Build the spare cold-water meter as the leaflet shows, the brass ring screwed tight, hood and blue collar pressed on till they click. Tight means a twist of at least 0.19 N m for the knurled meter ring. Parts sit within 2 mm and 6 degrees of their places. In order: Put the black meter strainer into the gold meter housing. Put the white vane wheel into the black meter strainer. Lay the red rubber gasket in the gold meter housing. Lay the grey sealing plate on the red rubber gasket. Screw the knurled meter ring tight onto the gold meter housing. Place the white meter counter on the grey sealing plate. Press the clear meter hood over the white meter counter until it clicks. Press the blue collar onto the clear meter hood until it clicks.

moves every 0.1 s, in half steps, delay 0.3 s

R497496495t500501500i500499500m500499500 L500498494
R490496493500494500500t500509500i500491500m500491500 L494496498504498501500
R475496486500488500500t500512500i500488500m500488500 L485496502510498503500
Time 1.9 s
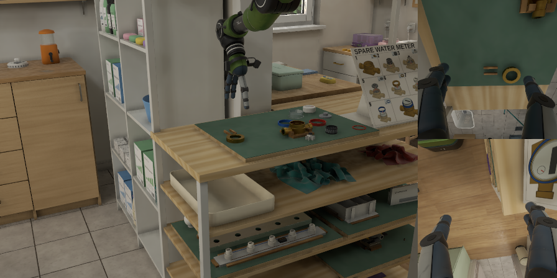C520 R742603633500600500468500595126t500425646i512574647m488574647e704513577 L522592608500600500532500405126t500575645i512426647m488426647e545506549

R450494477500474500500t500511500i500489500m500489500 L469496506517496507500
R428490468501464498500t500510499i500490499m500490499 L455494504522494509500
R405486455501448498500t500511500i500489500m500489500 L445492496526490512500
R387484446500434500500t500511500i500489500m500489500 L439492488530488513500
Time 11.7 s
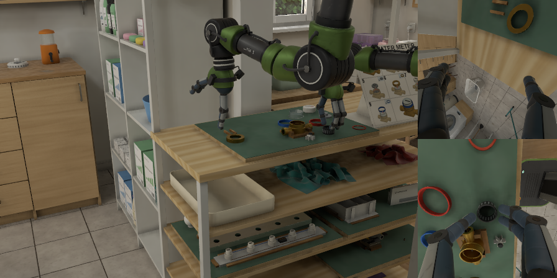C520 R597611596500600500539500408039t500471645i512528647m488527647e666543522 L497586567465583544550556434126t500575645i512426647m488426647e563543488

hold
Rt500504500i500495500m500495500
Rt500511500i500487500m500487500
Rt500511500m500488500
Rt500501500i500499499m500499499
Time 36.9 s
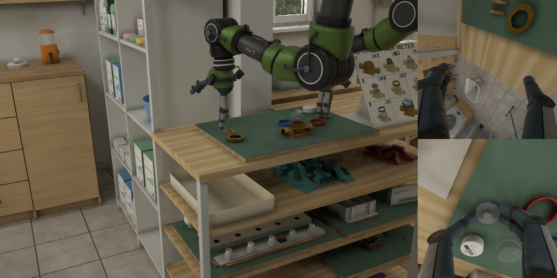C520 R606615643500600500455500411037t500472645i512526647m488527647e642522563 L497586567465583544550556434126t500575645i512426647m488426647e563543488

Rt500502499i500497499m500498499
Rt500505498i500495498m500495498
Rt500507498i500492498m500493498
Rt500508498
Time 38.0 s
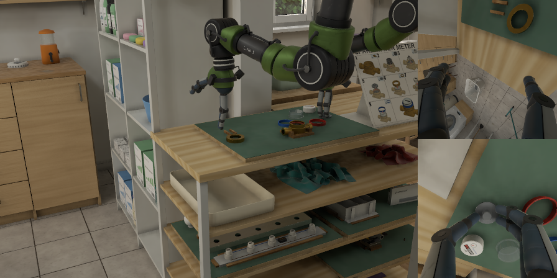C520 R606615643500600500455500411027t500478645i512522647m488522647e642522563 L497586567465583544550556434126t500575645i512426647m488426647e563543488

R494450486
R480442467
R459444442
R437460415
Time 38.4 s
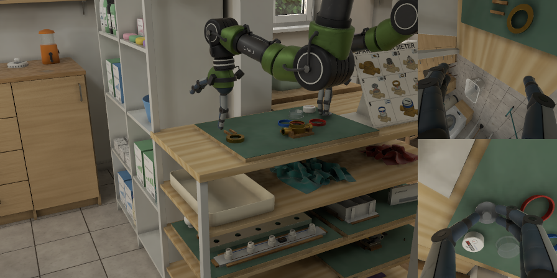C520 R606612643500600500455500411027t500478645i512522647m488522647e643524561 L497586567465583544550556434126t500575645i512426647m488426647e563543488

R423478394
R413490385
R410496380
R410498380
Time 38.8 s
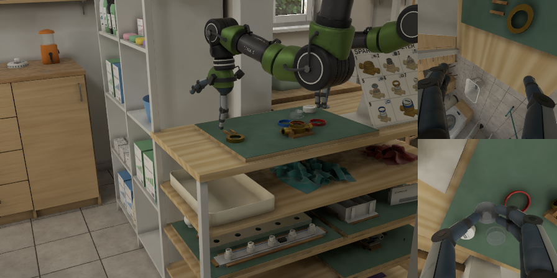C520 R600604636500600500455501411027t500478645i512522647m488522647e644529553 L498586567465583544550556434126t500575645i512426647m488426647e563543488

R413500383
R419500391
R430502404
R444502421
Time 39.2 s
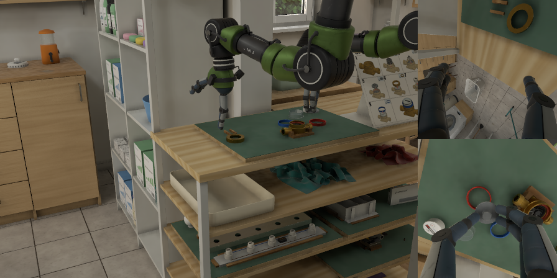C520 R586603618500600501455501411027t500478645i512522647m488522647e641531544 L497586567465583544550556434126t500575645i512426647m488426647e563543488

R460502445
R478502469
hold
hold
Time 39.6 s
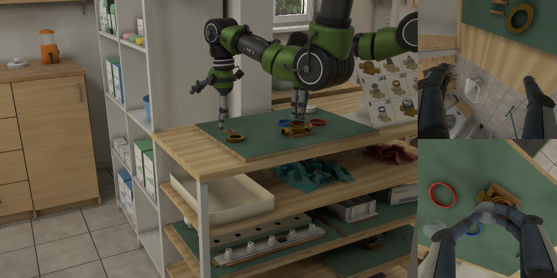C520 R574603602501600501455501411027t500478645i512522647m488522647e637531539 L497586567465583544550556434126t500575645i512426647m488426647e563543488

hold
R503502497499500502500
R503504497
R503510497
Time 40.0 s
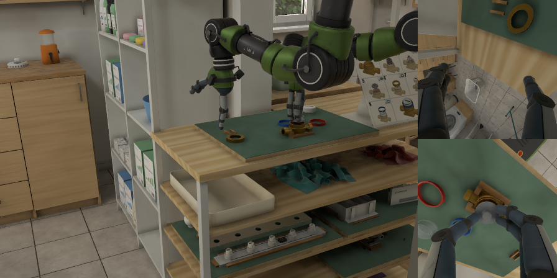C520 R570604598500600500455500411027t500478645i512522647m488522647e635531538 L497586567465583544550556434126t500575645i512426647m488426647e563543488

R502512499500498500500
R502512499500486500500
R502508501500474500500
R504506499500462500500
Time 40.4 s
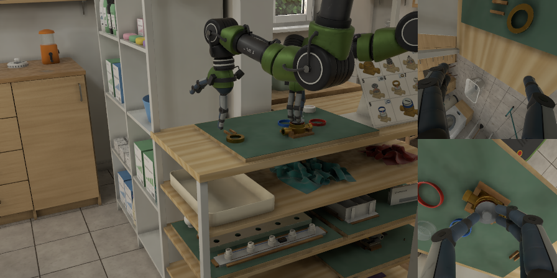C520 R571605597500600500455500411027t500478645i512522647m488522647e635531538 L497586567465583544550556434126t500575645i512426647m488426647e563543488

R502502499500460500500
R504502499502470501500
R502500499
hold
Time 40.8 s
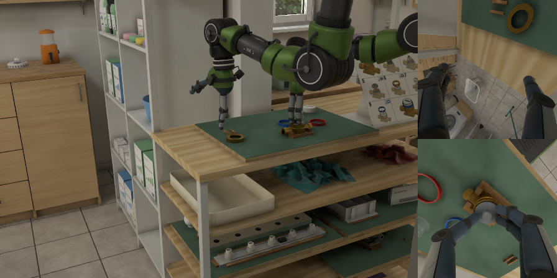C520 R570606598500600500468500405027t500478645i512522647m488522647e636532537 L497586567465583544550556434126t500575645i512426647m488426647e563543488

hold
hold
Rt500507498i500494498m500495498
R502498499t500502499i500499499m500499499
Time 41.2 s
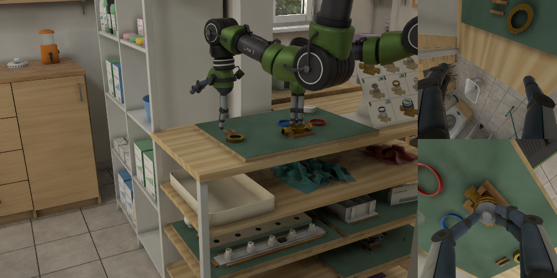C520 R570606598500600500477500403027t500478645i512522647m488522647e639533536 L497586567465583544550556434126t500575645i512426647m488426647e563543488

Rt500496500i500503500m500504500
Rt500494500i500505500m500505500
hold
hold
hold
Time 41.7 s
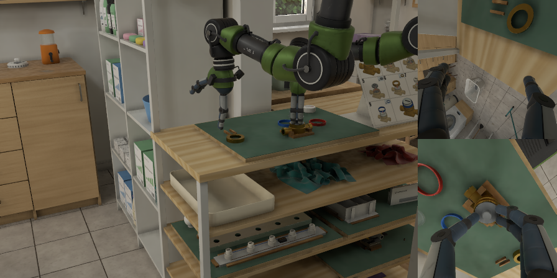C520 R571606598500600500477500403029t500476645i512523646m488523646e639533536 L497586567465583544550556434126t500575645i512426647m488426647e563543488

hold
R502486499500486500500t500495500i500505500m500505500
R502474501498472499500t500488500i500513500m500513500
R495466517498452499500
R487466536500438500500
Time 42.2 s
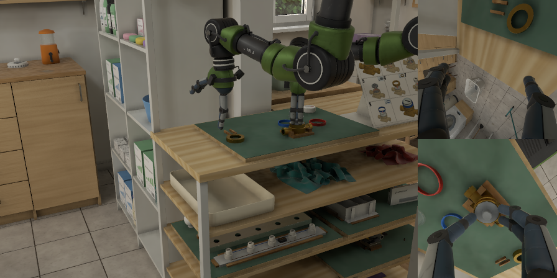C520 R570606598500600501477501403038t500472645i512527646m488527646e639533536 L497586567465583544550556434126t500575645i512426647m488426647e563543488

R477474556499426502500
R474486567501422502500
R475496565501428502500
R480502555502438501500
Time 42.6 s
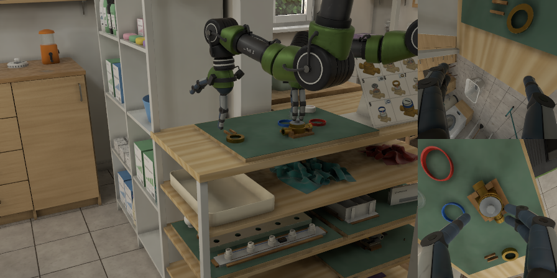C520 R569602601500600500503500400061t500461645i512539647m488539646e641534536 L497586567465583544550556434126t500575645i512426647m488426647e563543488

R487502536502458501500
hold
hold
hold
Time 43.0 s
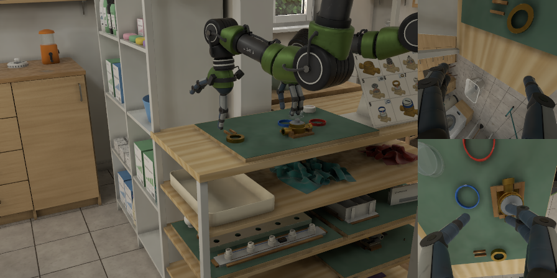C520 R565601611500600500541500409062t500460645i512539646m488539646e640532541 L497586568465583544550556434126t500575645i512426647m488426647e563543488

hold
hold
B499503500
B498511500
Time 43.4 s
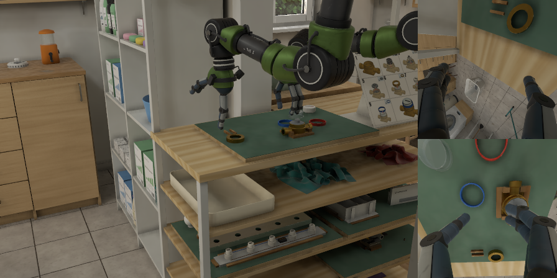C520 R564601612500600500547500412062t500460645i512539646m488539646e639531543 L497586567465583544550556434126t500575645i512426647m488426647e563543488

B495523500
B492535500
B490546500
B488554500
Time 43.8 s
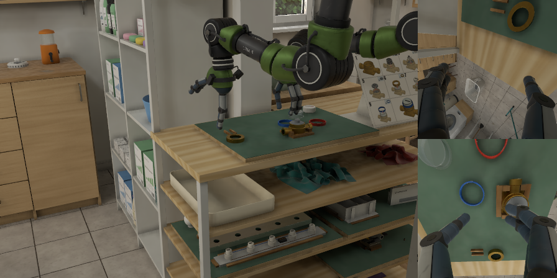C520 R563601611500600500547500412062t500460645i512539646m488539646e638531542 L496586567464583544550556434126t500575645i512426647m488426647e561543487

B487558500
B487559500
B488557500
B488553500
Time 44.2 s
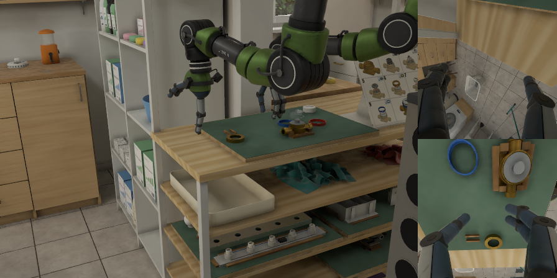C520 R545601600500600500547500412062t500460645i512539646m488539646e623531533 L478586556465583544550556434126t500575645i512426647m488426647e546543478

B490546500
B492536500
B495524501
B497512501
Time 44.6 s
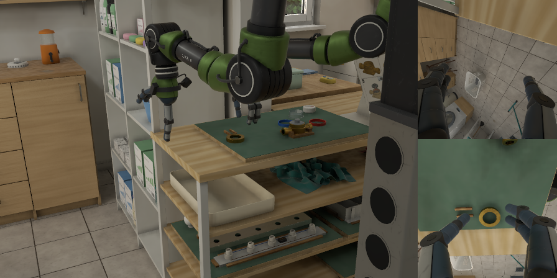C520 R525601588500600500547500412062t500460645i512539646m488539646e602531520 L458586544465583544550556434126t500575645i512426647m488426647e526543466

hold
hold
hold
hold
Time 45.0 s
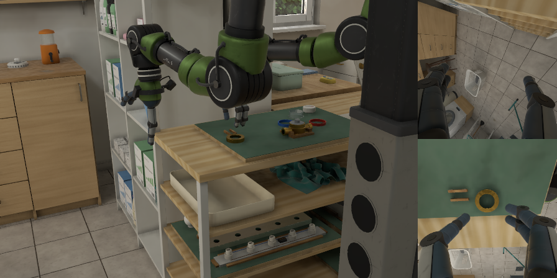C520 R517601583500600500547500412062t500460645i512539646m488539646e592531514 L450586538465583544550556434126t500575645i512426647m488426647e516543460

hold
hold
hold
R504498499
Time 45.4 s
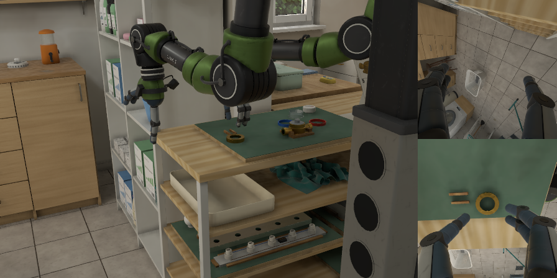C520 R518601584500600500547500412062t500460645i512539646m488539646e592531514 L451586539465583544550556434126t500575645i512426647m488426647e516543460

hold
hold
hold
hold
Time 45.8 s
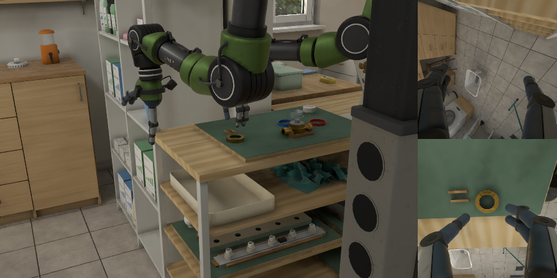C520 R517601584500600500547500412062t500460645i512539646m488539646e592531514 L450586539465583544550556434126t500575645i512426647m488426647e516543460

R502504499
R504510499
R506516502
R506518502
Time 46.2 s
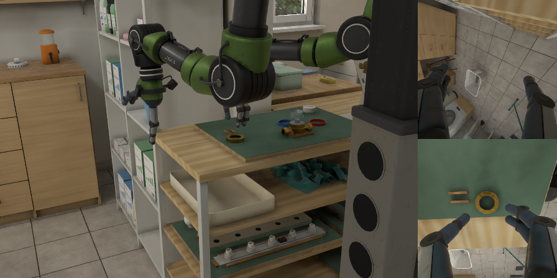C520 R517601584500600500547500412062t500460645i512539646m488539646e592531514 L450586539465583544550556434126t500575645i512426647m488426647e516543460

R504514501
R504510499
hold
hold
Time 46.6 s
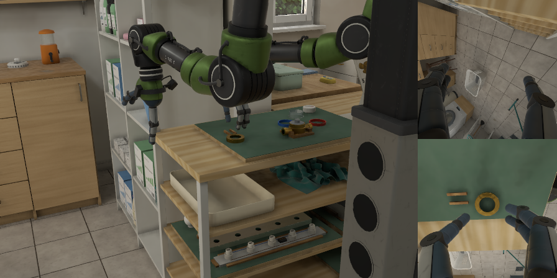C520 R518604584500600500547500412062t500460645i512539646m488539646e592531515 L450586539465583544550556434126t500575645i512426647m488426647e516543460

hold
hold
hold
R502514501
R503528503
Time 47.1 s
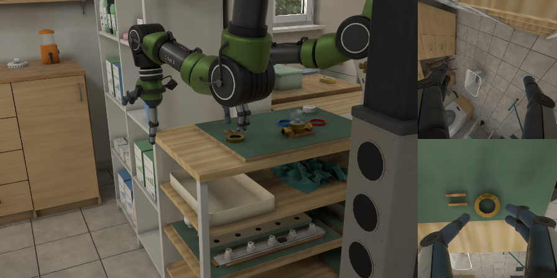C520 R518605584500600500547500412062t500460645i512539646m488539646e592531515 L450586539465583544550556434126t500575645i512426647m488426647e516543460

R503542503
R503544503
R502540501
R502532499
R502524499
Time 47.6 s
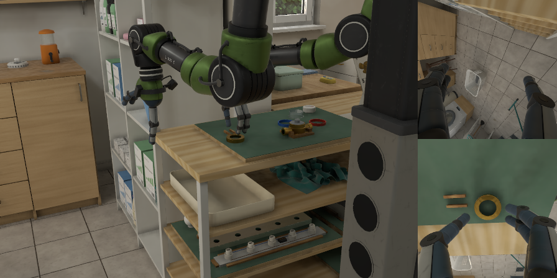C520 R518609585500600500547500412062t500460645i512539646m488539646e591530516 L450586539465583544550556434126t500575645i512426647m488426647e516543460

R502516499
hold
hold
Rt500498501
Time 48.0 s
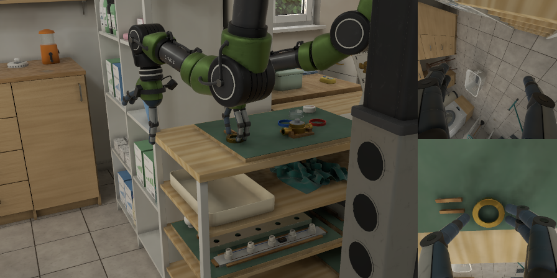C520 R518615585500600500547500412062t500460645i512539646m488539646e589528518 L450586539465583544550556434126t500575645i512426647m488426647e516543460

R504500499
hold
hold
Rt500505500i500495500m500495500
hold
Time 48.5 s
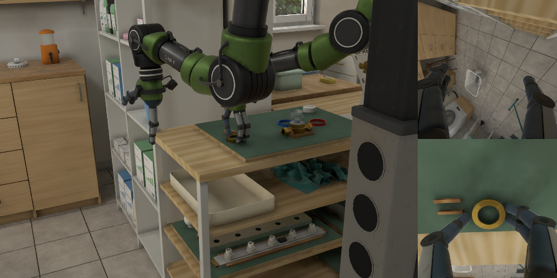C520 R518616585500600501547501412061t500461645i512539646m488539646e589528518 L450586539465583544550556434126t500575645i512426647m488426647e516543460

Ri500495500m500495500
Rt500505500i500495500m500495500
Rt500501500i500499500m500499500
Rt500507499i500495500m500495500
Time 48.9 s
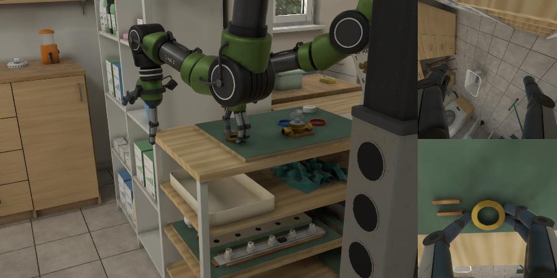C520 R518616585500600500547500412056t500463646i512537646m488537646e589528518 L450586539465583544550556434126t500575645i512426647m488426647e516543460

Rt500513497i500491499m500491499
Rt500518496i500487498m500487498
hold
R502496499t500517496i500486497m500485497
R502494499
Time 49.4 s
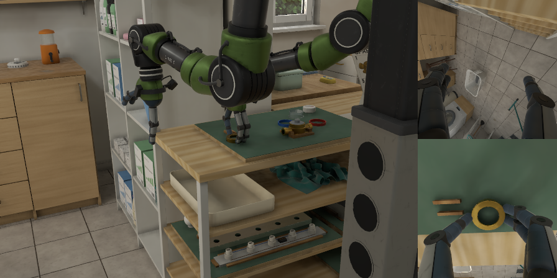C520 R518616585500600500547500412052t500466645i512535647m488535647e589528518 L450586539465583544550556434126t500575645i512426647m488426647e516543460

R502490499
R502480499500502500500
R502466499500504500500
R511448499500506500500
R524428503500510500500
